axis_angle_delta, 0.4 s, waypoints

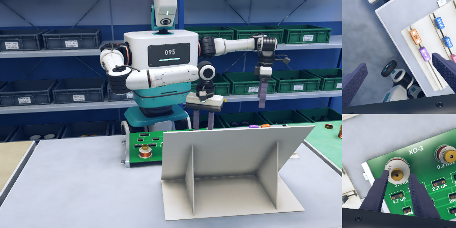R 462 7 911, 0 0 -100, -69 -73 0, 40. L 330 390 957, 0 0 -100, 80 -60 0, 128. Base. Camera 1310 -487 1423, -85 36 -40, 39 92 0

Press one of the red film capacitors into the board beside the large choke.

right position: -4.7 -14.3 2.9; rotation: 0.19 0.98 -0.10 0.1
left position: 0.0 0.0 0.0
base: 0.0 0.0 0.0
